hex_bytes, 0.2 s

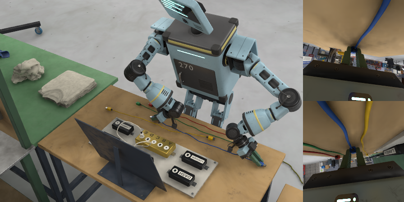R -88 1400 1573, -62 64 46, -59 0 -80, 17. L 437 1403 1195, 61 66 -44, 58 0 81, 17. Base. Camera 1419, -5 63 78, 100 8 0

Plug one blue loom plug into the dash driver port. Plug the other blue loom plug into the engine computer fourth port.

73C8247328038797FBFFF75F7C671A8028757FEFFF800800800
